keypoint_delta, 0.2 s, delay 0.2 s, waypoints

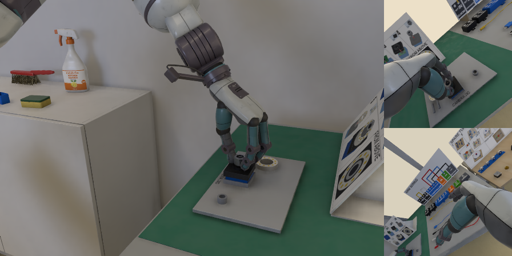R -282 124 80, 65 36 67, 56 36 -74, 119, tips 21 -14 152, 30 130 154, 6 130 155. L 92 342 685, 0 100 1, -80 0 60, 13, tips 23 -40 153, 35 -77 155, 8 -71 154. Camera 406, -1 37 93, 100 4 0

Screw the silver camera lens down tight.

R500501499501499500500500500 L500503498511499492488499505t498489497i498510497m501501500
